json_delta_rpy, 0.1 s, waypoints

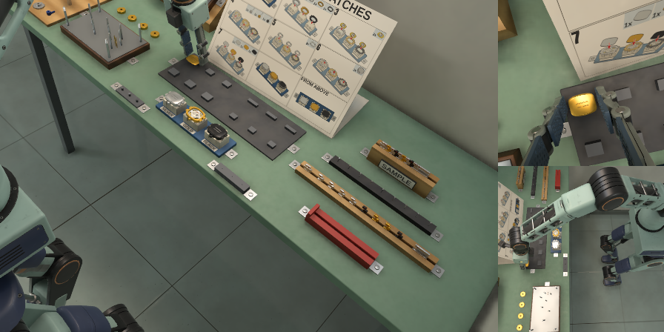R 675 171 856, 21 0 -98, 1 -100 0, 46. Base. Camera -3 -536 1616, 51 36 -78, 67 -73 11

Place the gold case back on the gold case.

{"arm": {"position": {"x": 0.2, "y": 0.0, "z": 0.4}, "rotation": {"roll": 0.4, "pitch": 0.1, "yaw": -0.7}, "grip": 0.25}}
